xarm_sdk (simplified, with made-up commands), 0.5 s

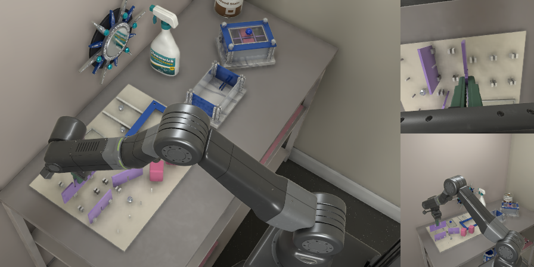R 685 188 105, 0 0 -100, 100 1 0, 3. Base. Camera 78 642 1445, 26 -49 -83, -82 -57 8
arm.set_servo_cartesian([684.7, 188.0, 105.2, 179.9, 0.1, 90.3])
arm.set_gripper_position(24)
base.move(0.0, 0.0, 0.0)

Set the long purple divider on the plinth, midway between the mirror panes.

arm.set_servo_cartesian([668.4, 116.9, 190.0, 180.0, 0.5, 90.3])
arm.set_gripper_position(2)
